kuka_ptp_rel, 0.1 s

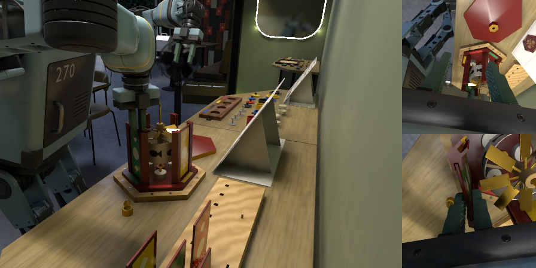R joints 113 28 -107 129 90 -76 -34, 303 -89 179, 0 -1 -100, 72 69 -1, 12. L joints 128 78 -103 110 -57 93 -74, 357 353 320, -13 -40 -91, 95 -32 1, 50. Torso joints 497. Base. Camera 533 -796 468, -7 93 -37, 99 9 4

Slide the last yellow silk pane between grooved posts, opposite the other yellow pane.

R: PTP_REL {A1 1.04, A2 0.28, A3 1.17, A4 0.24, A5 1.73, A6 -0.77, A7 -0.26}
